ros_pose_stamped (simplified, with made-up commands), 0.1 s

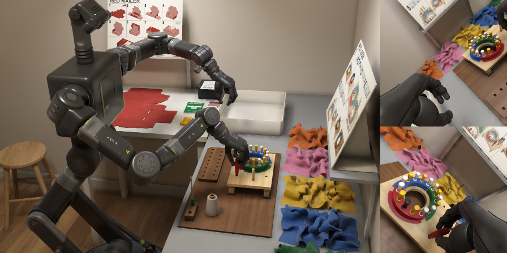R 551 1 117, 1 -5 -100, 98 18 0, 7, tips 15 34 124, 24 56 125, 6 56 125, -10 43 56, -22 42 51. L 450 338 209, 0 -1 -100, -99 16 0, 20, tips 15 -29 124, 24 -64 125, 6 -65 125, -10 -40 66, -21 -39 60. Base. Camera 767 -1459 1039, -23 86 -46, 97 23 -5
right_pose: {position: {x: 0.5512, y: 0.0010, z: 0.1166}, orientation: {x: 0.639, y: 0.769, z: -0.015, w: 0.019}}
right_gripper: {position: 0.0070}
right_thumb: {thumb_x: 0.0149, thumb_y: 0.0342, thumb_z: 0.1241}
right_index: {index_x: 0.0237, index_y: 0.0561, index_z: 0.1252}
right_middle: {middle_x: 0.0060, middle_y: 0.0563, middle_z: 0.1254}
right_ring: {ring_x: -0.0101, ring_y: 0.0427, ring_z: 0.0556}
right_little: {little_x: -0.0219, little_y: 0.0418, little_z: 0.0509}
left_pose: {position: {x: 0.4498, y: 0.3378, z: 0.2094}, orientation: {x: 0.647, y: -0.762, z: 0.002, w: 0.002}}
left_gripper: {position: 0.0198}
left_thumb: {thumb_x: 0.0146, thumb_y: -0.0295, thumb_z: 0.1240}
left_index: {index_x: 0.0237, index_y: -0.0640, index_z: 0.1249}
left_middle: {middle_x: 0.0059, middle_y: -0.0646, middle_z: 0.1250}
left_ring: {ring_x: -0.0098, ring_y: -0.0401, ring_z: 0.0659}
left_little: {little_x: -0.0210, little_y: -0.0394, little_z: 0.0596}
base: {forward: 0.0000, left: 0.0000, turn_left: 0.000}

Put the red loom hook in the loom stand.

right_pose: {position: {x: 0.5513, y: 0.0004, z: 0.1128}, orientation: {x: 0.639, y: 0.769, z: -0.014, w: 0.019}}
right_gripper: {position: 0.0000}
right_thumb: {thumb_x: 0.0149, thumb_y: 0.0437, thumb_z: 0.1212}
right_index: {index_x: 0.0229, index_y: 0.0517, index_z: 0.1234}
right_middle: {middle_x: 0.0057, middle_y: 0.0493, middle_z: 0.1223}
right_ring: {ring_x: -0.0101, ring_y: 0.0426, ring_z: 0.0557}
right_little: {little_x: -0.0215, little_y: 0.0417, little_z: 0.0509}
left_pose: {position: {x: 0.4496, y: 0.3371, z: 0.2098}, orientation: {x: 0.647, y: -0.762, z: 0.002, w: 0.001}}
left_gripper: {position: 0.0200}
left_thumb: {thumb_x: 0.0146, thumb_y: -0.0290, thumb_z: 0.1239}
left_middle: {middle_x: 0.0059, middle_y: -0.0645, middle_z: 0.1250}
left_ring: {ring_x: -0.0099, ring_y: -0.0403, ring_z: 0.0659}
left_little: {little_x: -0.0215, little_y: -0.0392, little_z: 0.0589}
base: {forward: 0.0000, left: -0.0001, turn_left: 0.000}
